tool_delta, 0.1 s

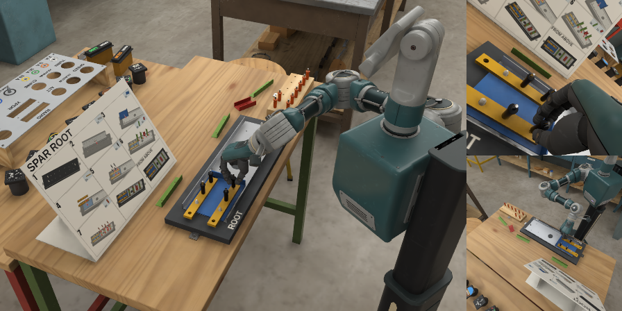R -2 943 1021, -4 100 1, -91 -4 40, 5, tips 15 36 125, 24 55 125, 6 57 127, -10 43 56, -22 42 51. Base. Camera 1013, 0 64 77, 100 0 0

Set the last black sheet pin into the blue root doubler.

R501500491500500500502t500499499i500501500m500501500r500500500l500500500 B500500500
